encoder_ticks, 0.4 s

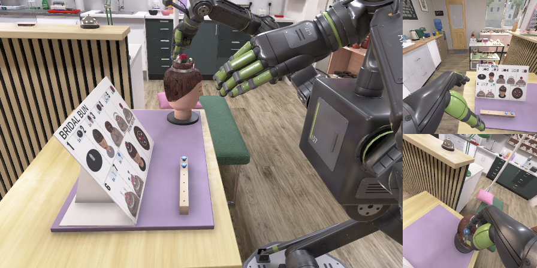R joints 142 53 -118 86 78 -101 103, 513 -424 1052, 27 7 -96, 21 -98 -1, 4, tips 15 33 124, 16 60 125, 7 44 64, -10 43 57, -22 42 51. L joints 120 52 -52 122 92 -103 105, 358 148 1139, 30 -53 -80, -92 -37 -10, 96, tips 15 12 123, 21 -106 124, 4 -106 125, -13 -107 122, -28 -104 102. Torso joints 228. Base. Camera 471 631 1285, -6 -88 -47, -100 5 3
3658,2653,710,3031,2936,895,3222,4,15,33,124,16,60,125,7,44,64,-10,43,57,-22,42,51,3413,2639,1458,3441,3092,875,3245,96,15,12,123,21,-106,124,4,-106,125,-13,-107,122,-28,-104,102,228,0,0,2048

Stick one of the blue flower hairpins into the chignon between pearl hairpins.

3674,2671,673,2936,2895,885,3174,0,16,41,122,17,53,123,7,45,63,-10,43,56,-21,42,51,3412,2639,1458,3442,3092,876,3246,96,15,12,123,21,-106,124,4,-106,125,-13,-107,122,-28,-104,102,229,0,0,2048
